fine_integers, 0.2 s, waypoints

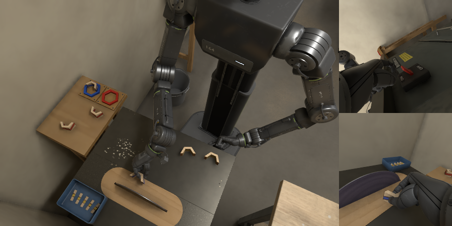R 576 -60 946, 40 31 -86, 67 -74 5, 0, tips 14 30 104, 13 47 106, 6 38 54, -8 36 48, -19 35 44. L 272 122 820, 96 -14 -26, 14 99 0, 0, tips 28 -65 79, 24 -92 102, 4 -33 53, -8 -31 49, -19 -31 46. Base. Camera 691 181 1878, -39 -30 -87, -58 81 -2
57644,-5999,94581,-27033,-10515,-7584,0,1371,3021,10426,1340,4737,10552,563,3785,5439,-822,3602,4828,-1858,3465,4393,27199,12191,81972,1293,18338,-993,0,2797,-6529,7934,2444,-9224,10230,435,-3346,5338,-830,-3138,4914,-1862,-3120,4579,0,0,0

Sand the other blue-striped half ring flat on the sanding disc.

55777,-6375,96336,-26344,-12386,-7839,0,1371,3921,10126,1540,3837,10252,561,3785,5450,-824,3605,4829,-1838,3462,4401,27172,12183,81981,1302,18339,-979,0,2766,-6590,7904,2450,-9218,10233,434,-3339,5336,-807,-3207,4914,-1764,-3051,4604,-12,3,0
